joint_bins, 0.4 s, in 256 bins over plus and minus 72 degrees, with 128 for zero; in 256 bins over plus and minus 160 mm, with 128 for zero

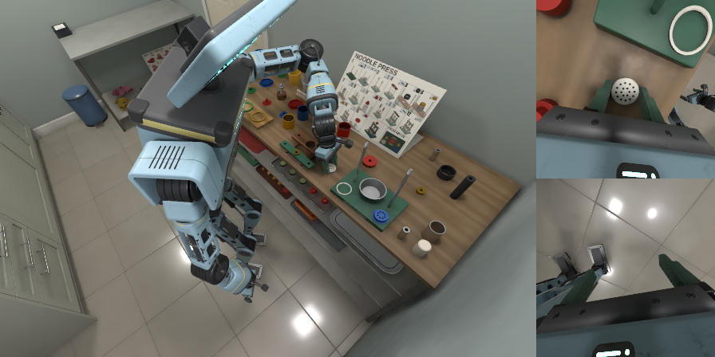R joints 19 23 -72 41 24 -21 52, 118 -301 393, 0 0 -100, -2 -100 0, 110. L joints 104 34 -110 112 -114 61 52, 448 106 879, 21 -14 -97, -55 -83 0, 47. Torso joints 474. Base. Camera 343 -585 1716, -14 58 -80, 99 14 -8

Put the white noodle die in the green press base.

128 128 128 128 128 128 128 255 128 128 128 128 128 128 128 100 128 128 128 128
